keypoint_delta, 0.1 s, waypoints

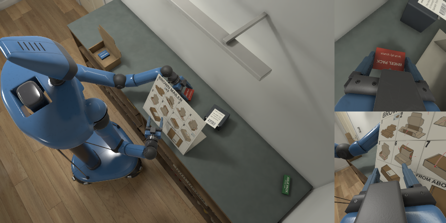R -100 1463 685, 12 9 99, 99 0 -12, 65. L 106 1516 896, 61 75 -27, -35 -6 -94, 84. Base. Camera 1574, -2 89 45, 100 2 0

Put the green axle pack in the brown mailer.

R523470472504501499495501500 L504452536502499503499499495 B500500500
